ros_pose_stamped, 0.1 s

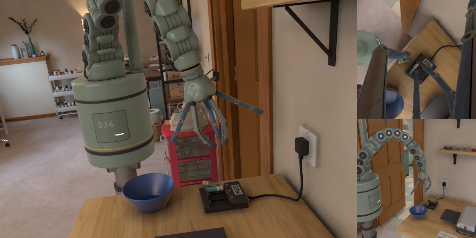R 424 351 154, 1 27 -96, 98 -19 -5, 38, tips 0 -33 192, 138 -45 166, 13 17 192, -13 17 192, -138 -45 166. Camera 1218 211 488, -95 4 -31, 8 99 -11
pose: {position: {x: 0.4240, y: 0.3515, z: 0.1543}, orientation: {x: -0.765, y: -0.629, z: -0.089, w: 0.103}}
gripper: {position: 0.0381}
thumb: {thumb_x: 0.0000, thumb_y: -0.0328, thumb_z: 0.1918}
index: {index_x: 0.1381, index_y: -0.0449, index_z: 0.1658}
middle: {middle_x: 0.0126, middle_y: 0.0174, middle_z: 0.1919}
ring: {ring_x: -0.0126, ring_y: 0.0173, ring_z: 0.1919}
little: {little_x: -0.1382, little_y: -0.0449, little_z: 0.1658}

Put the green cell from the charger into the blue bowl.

pose: {position: {x: 0.4340, y: 0.3501, z: 0.1355}, orientation: {x: -0.766, y: -0.639, z: -0.032, w: 0.053}}
gripper: {position: 0.0263}
thumb: {thumb_x: 0.0000, thumb_y: -0.0198, thumb_z: 0.1918}
index: {index_x: 0.1381, index_y: -0.0453, index_z: 0.1659}
middle: {middle_x: 0.0103, middle_y: 0.0147, middle_z: 0.1919}
ring: {ring_x: -0.0103, ring_y: 0.0146, ring_z: 0.1919}
little: {little_x: -0.1381, little_y: -0.0453, little_z: 0.1659}
